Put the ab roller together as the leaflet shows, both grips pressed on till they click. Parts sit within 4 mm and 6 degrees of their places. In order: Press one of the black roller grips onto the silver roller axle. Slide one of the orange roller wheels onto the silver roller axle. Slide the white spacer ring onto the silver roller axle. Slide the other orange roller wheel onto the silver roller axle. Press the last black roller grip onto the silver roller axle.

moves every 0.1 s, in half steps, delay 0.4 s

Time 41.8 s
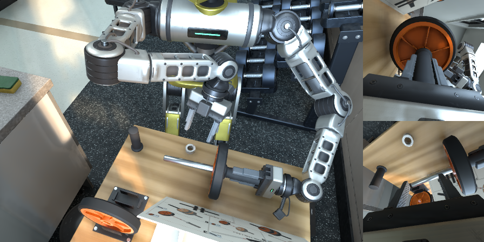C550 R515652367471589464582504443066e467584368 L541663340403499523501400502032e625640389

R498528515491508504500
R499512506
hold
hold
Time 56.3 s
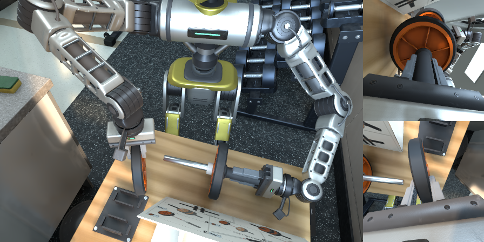C550 R475646346499600500400499494028e424566390 L541663341403499523502400502032e625641389

R520504514500514500500
R513500505
hold
hold
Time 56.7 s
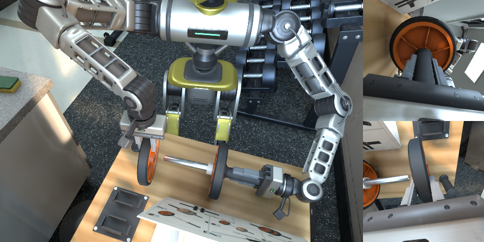C550 R481649353499600500402499519028e426564389 L541663341403499523501400502032e625640389

hold
R503500499
R507500499500502500500
R513500498
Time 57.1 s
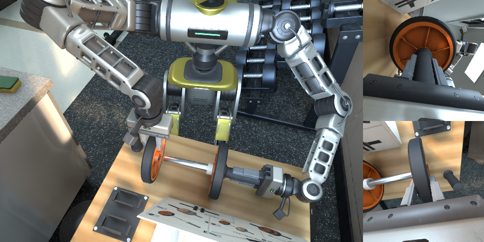C550 R483650355499600500403499523028e428564388 L541663341403499523502400502032e625640389

R518500496
R526500494
R536500493
R555500488
R573498481
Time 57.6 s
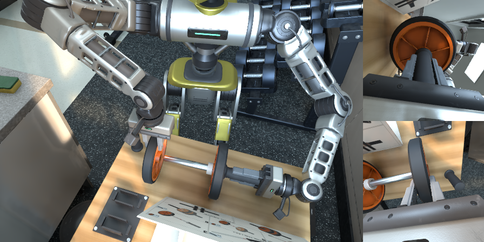C550 R485650354499600500403499524028e430564387 L541663341403499523501400502032e625640389

R586500478
R591500478e581504466
R587500480
R579498483
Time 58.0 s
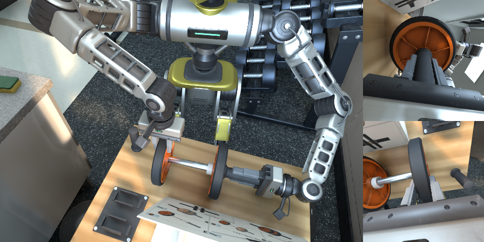C550 R495650352499600500403499524028e439564381 L541663341403499523501400502032e625640389

R556498486
R533498491
R514498496
R504500500500500500511
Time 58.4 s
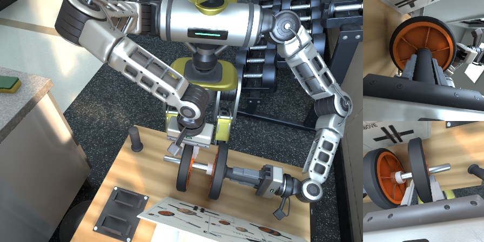C550 R513650348499600500403499524028e456566374 L541663341403499523501400502032e625640389

hold
R500500500
hold
hold
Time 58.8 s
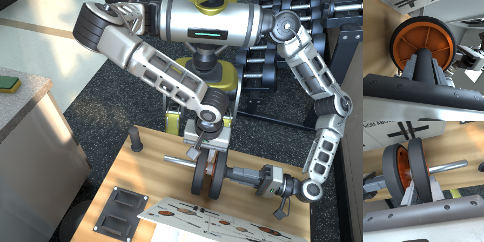C550 R520650346499600500403499524033e460567373 L541663341403499523501400502032e625640389

R500490500
R499476502
R497456501
R491442504
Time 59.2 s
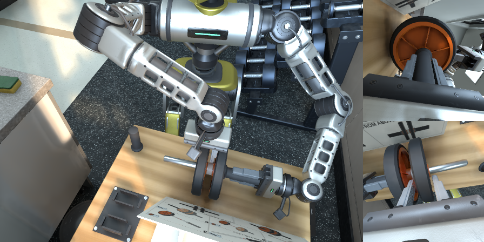C550 R520650346499600500403499524039e460567373 L541663341403500523501400502032e625640389

R473444508
R450456515500498500527
R427482528500494500500
R411506539501488498500
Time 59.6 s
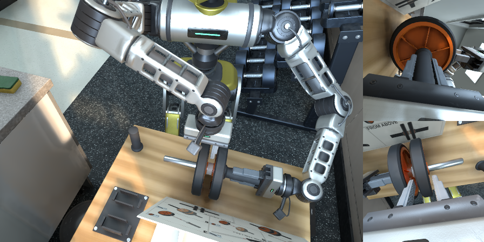C550 R519642346499600500403499524039e458563375 L541663340403500523501400502032e625640389

R408526549501482498500e412500538
R411538555500478500500
R415542557500476500500
R414544559500476500500
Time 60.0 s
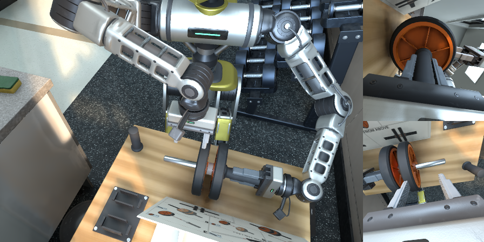C550 R505637351500600500402500519066e443560382 L541663341403500523501400502032e625640389

R412546558502476501500
R416546558502476501500e416552556
R422546557500476500500e413570564
R427542553500478500500e418580571
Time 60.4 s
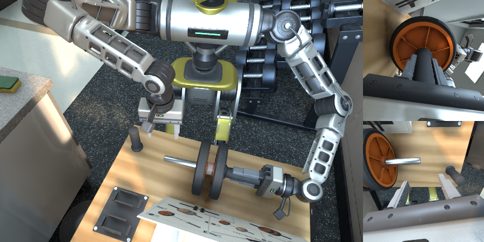C550 R486646363500600499400500502066e425563391 L541663340403500523501400502032e625640389

R442532541501484503500e441566559
R462520527501490503500
R480510514
hold
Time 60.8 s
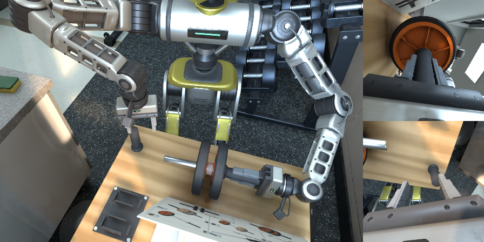C550 R469655375501600500401501485066e407577404 L541663341403500523501400502032e625640389

hold
hold
R501514498
R501532498e499524490
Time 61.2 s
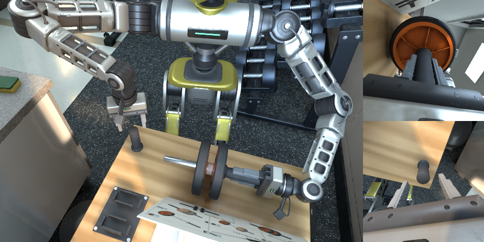C550 R463658379500600500402500480066e402582410 L541663341403500523501400502032e625640389

R502560501e500542484
R502578501
R500582500e505548480
R500572500e504546484
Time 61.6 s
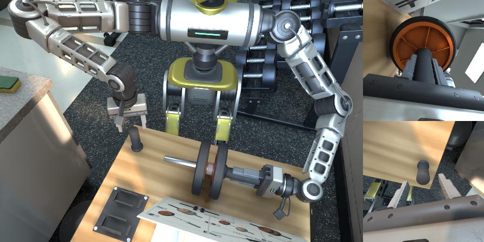C550 R464662378500600500402500480066e402584409 L541663341403500523501400502032e625640389

R500552500
R500530500
R500512500
hold
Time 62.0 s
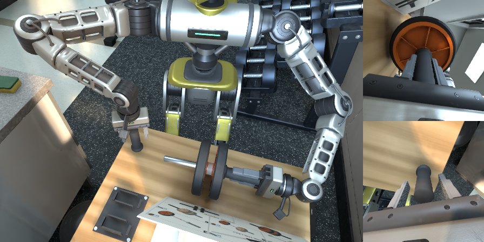C550 R464678378500600500402500481066e403594405 L541663340403500523501400502032e625640389

hold
R500500500500500500460
R500500500500500500460
R500500500500500500460
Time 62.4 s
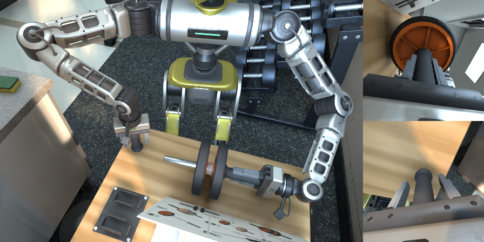C550 R464682378500600500402500481066e404596404 L541663340403500523501400502032e625640389

R502500501500500500468
hold
hold
hold
hold
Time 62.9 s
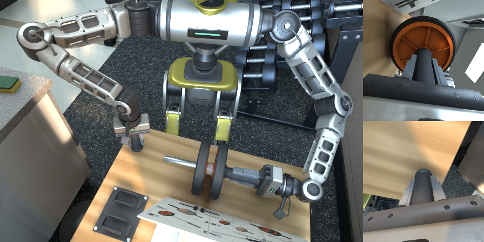C550 R464682378500600500402500481032e404596404 L541663341403500523501400502032e625640389

hold
R499490502
R500480500
R501468498498500495500
R505460496499500490500
R509464489496502482500
R513476485494502474500
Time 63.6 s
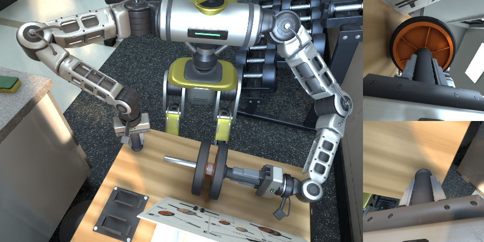C550 R464680378500600500402500481032e403595404 L541663341403500523501400502032e625640389

R515486481492500466500
R516492479491500463500
R516494479492502461500
R518494480492502461500
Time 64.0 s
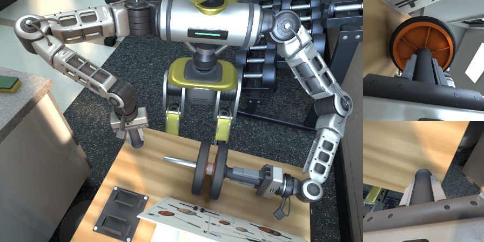C550 R466673376513599498402512481032e400594411 L541663340403500523501400502032e625640389

R518494480492502461500
R518492480492500461500
R516492479490500460500
R515490478489502462500
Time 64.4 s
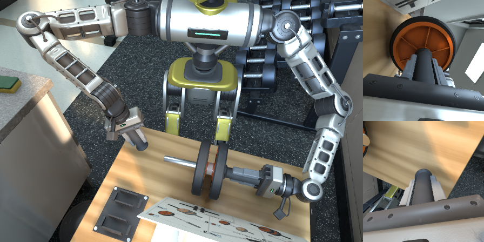C550 R469672372540591492409538481032e396597421 L541663340403500523501400502032e625640389

R515490478491502463500
R514490480492502461500
R513490482492502461500
R511490481490502460500
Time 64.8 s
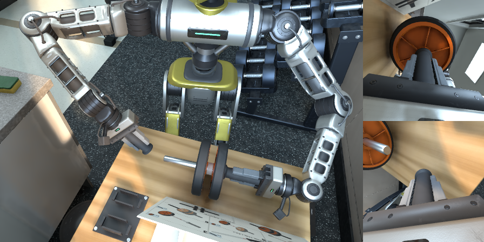C550 R473670367564576487423561478032e395600426 L541663340403500523501400502032e625640389

R513488482489500462500
R511488481491500463500
R511488481492502461500
R508488482490502460500
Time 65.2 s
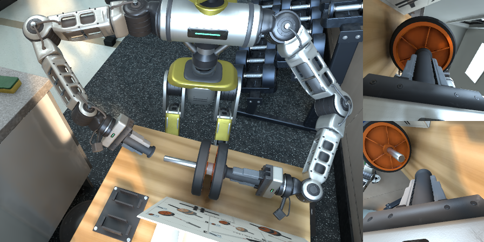C550 R475668363582554482443578476032e395605427 L541663341403500523501400502032e625640389

R508486482490502460500e511532481
R508486482491502463500
R512490484493502468500
R514492487494502474500
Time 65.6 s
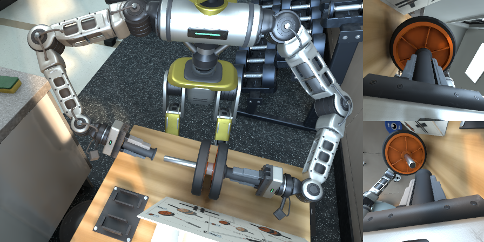C550 R478666359594528479467590471032e397612424 L541663340403500523501400502032e625640389

R512494491497502485500
R510498494499500493500
R505500498499500497500
R503500499
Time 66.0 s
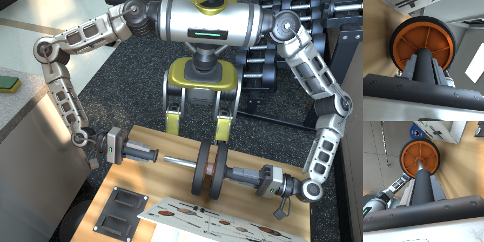C550 R480664356597503477489593466032e400619420 L541663340403500523501400502032e625640389

hold
hold
R504498500
R508498498
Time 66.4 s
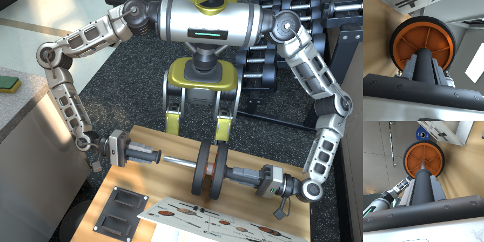C550 R481663355597500476492594466032e401620419 L541663341403500523501400502032e625640389

R514498496
R522498494
R532500493
R542500491
R556500486
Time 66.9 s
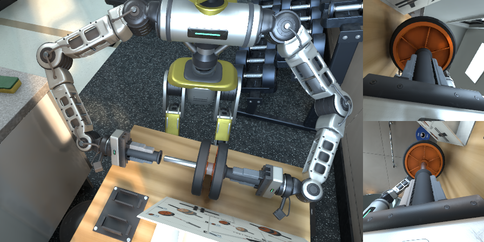C550 R483663354597500477492594466032e401621418 L541663340403500523501400502032e625640389

R570500482
R577500482
R577498482
R566498485e528516463
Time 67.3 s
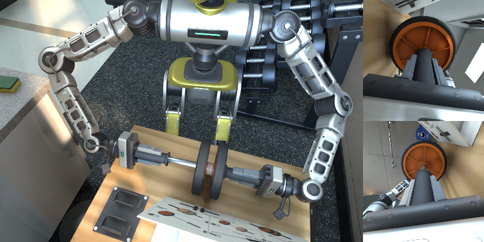C550 R492663352597500477492594466032e404624415 L541663340403500523501400502032e625640389

R555500488
R543500490
R539498492
R536498493
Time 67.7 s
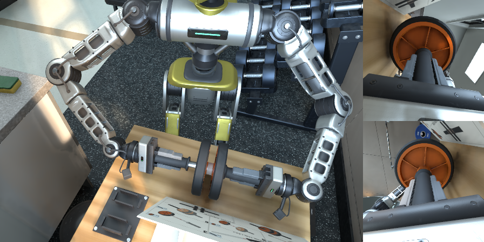C550 R508663348597500477492594466032e410629407 L541663340403500523501400502032e625640389

R532496495
R521496500
R507496504
R492496507
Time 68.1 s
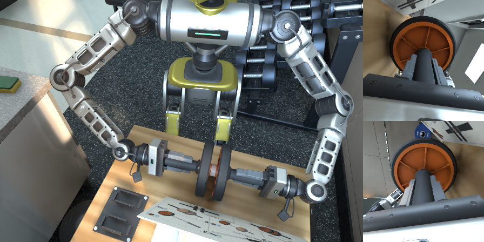C550 R513664347597500477492594466032e413630404 L545663339403500523500400502032e625640389

R481496510
R480498507
R484498505
R487500502
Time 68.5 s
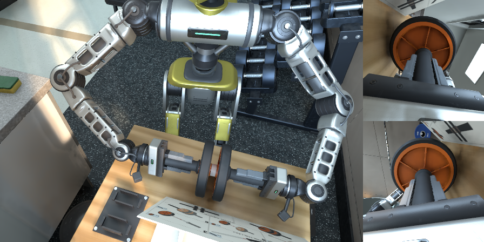C550 R511663347597500477492594466032e412630405 L543663340403500523501400502032e625640389

hold
hold
hold
R496502500 L505500498
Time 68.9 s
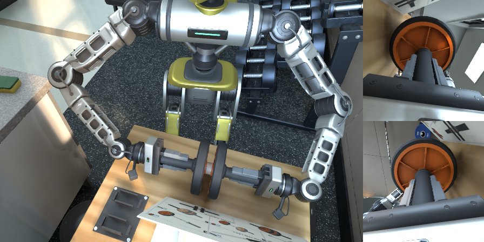C550 R509663348597500477491593466032e410629407 L541663341403499523501400502032e625640389

R497506498 L504504498e492510502
R498510496 L502510497e486516504
R500514496 L501512498e485518503
R501514498 L501512498e486516504
R500510500 L500508500e489514503
Le491512504
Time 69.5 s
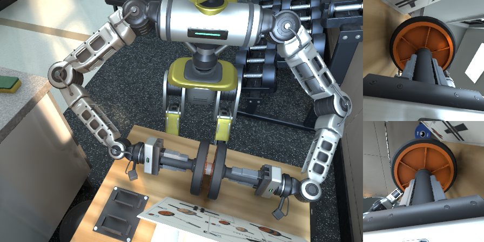C550 R509664348597500477491593466032e411630406 L541664340403499523501400502032e623642390

R500504500502500501524 L499502502501500503524
R500502500
R500500500500500500500
hold
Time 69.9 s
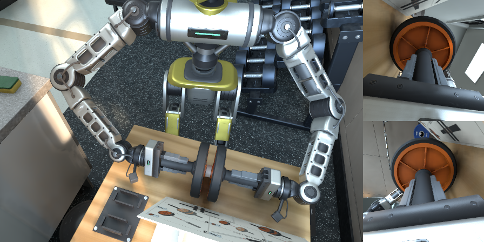C550 R509666347597500477492593465032e412631406 L541666340403499523501400502032e621645390

hold
hold
hold
R489500503 L511500497
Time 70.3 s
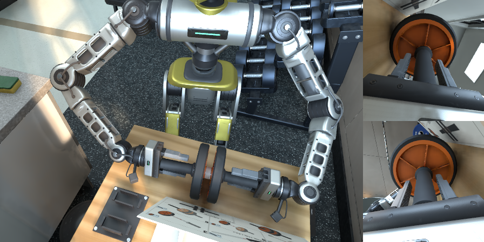C550 R509667347597501477491594466056e412631406 L541666340403498523502400502056e621645391

R475500507 L525500493e499506506
R454500513 L546500487e501504507
R436500516 L563502485
R420496519 L580500481
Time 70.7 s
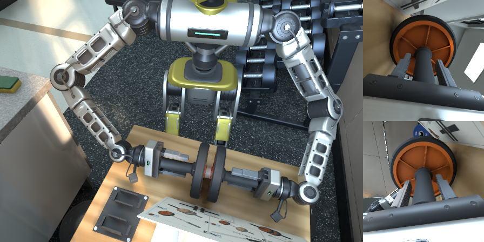C550 R509667347597501477491594466056e411631406 L541667340403498523502400502056e621645391

R415492521 L586494478
R416476522 L584478478
R425460519 L575460481
R441452515 L559454485
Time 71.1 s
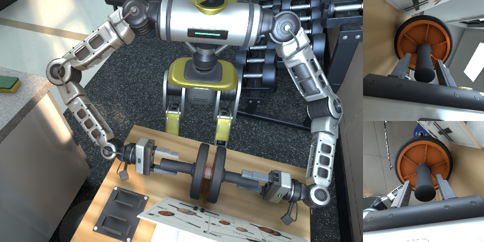C550 R497667350597501476491594466056e406626412 L552667338403498523502400502056e622644391

R459456511 L543456490
R476470505 L524470495
R489486503 L510486499
R497496501
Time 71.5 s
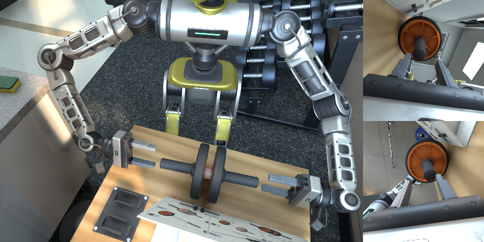C550 R480661354597501476491594466056e400618421 L569661333403498523502400502056e625639389

L500500500
hold
hold
hold
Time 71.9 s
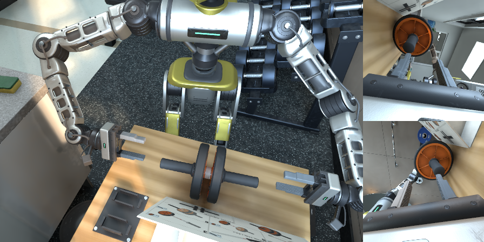C550 R476655356597501476491594466056e398615424 L574656332403498523502400502056e627638389

hold
hold
hold
hold
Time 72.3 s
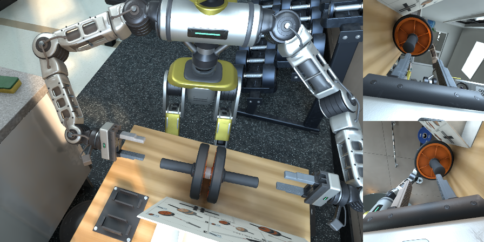C550 R476655355597501476491594466056e398615424 L574656332403498523502400502056e627638389

hold
hold
hold
hold
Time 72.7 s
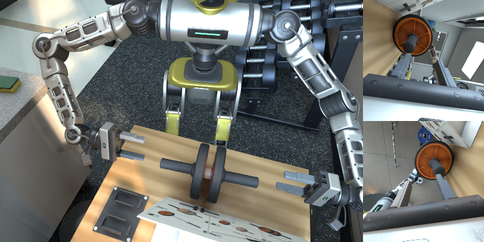C550 R476655355597501476491594466056e398615424 L574656332403498523502400502056e627638389

done
